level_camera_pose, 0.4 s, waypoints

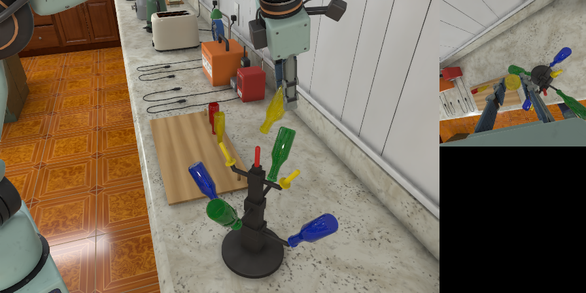R 122 294 591, 17 94 31, 18 28 -94, 37. Base. Camera 680, -1 58 81, 100 2 0
R530573398517594531518528406037 B500500500

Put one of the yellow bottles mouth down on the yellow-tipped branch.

R545570360510595530500531405033
